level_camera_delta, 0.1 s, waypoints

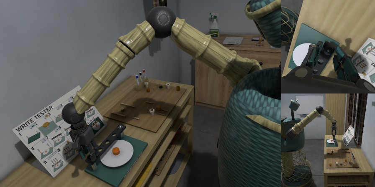R -319 661 604, 0 100 0, -94 0 33, 44. Base. Camera 794, -7 53 85, 99 13 0

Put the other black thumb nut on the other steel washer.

R520475538500499500500 B500500500
